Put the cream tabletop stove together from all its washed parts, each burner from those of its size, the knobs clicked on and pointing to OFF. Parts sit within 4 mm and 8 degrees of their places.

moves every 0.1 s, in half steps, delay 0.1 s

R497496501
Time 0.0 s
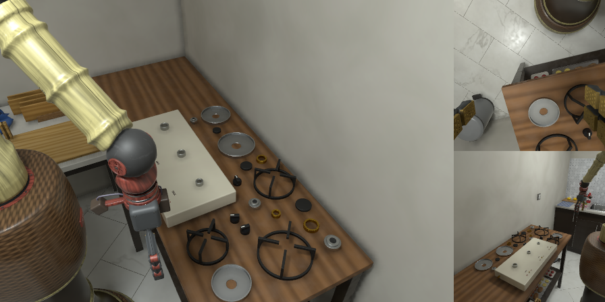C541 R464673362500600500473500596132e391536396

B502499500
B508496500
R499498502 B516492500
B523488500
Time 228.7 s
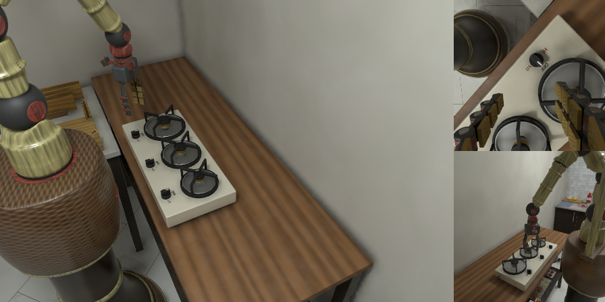C541 R414695535501600501531499595070e387541478

hold
hold
hold
hold
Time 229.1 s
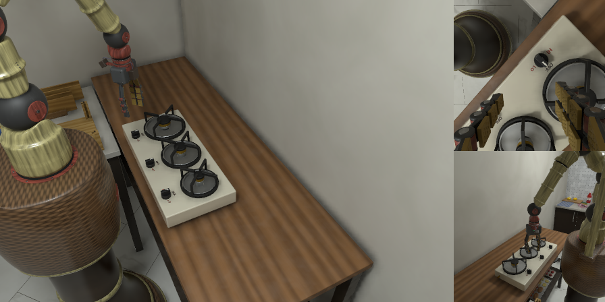C541 R414695533500600500531500595070e387540477

hold
hold
hold
hold
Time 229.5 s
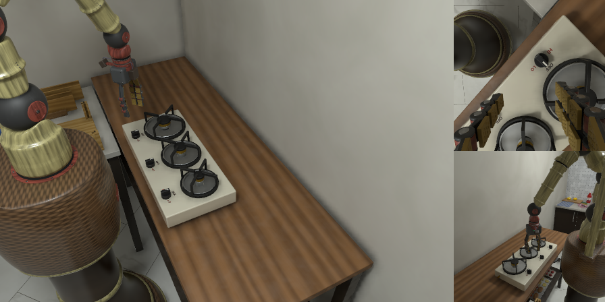C541 R414695533500600500531500595070e387540477

hold
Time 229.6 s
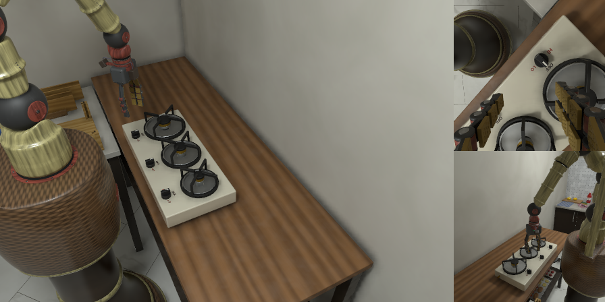C541 R414695533500600500531500595070e387540477

hold
hold
hold
hold
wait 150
done
